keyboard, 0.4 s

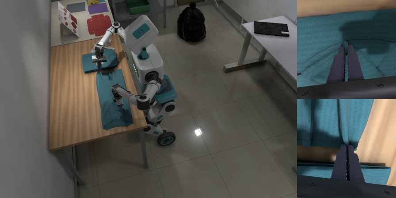R -547 1527 1714, -18 98 -4, -95 -18 -25, 3. L -308 1553 1250, -1 100 1, 25 1 -97, 7. Base. Camera 1580, -4 75 66, 100 5 0

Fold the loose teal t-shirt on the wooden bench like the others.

R> d18 f24 w3 k1 j4
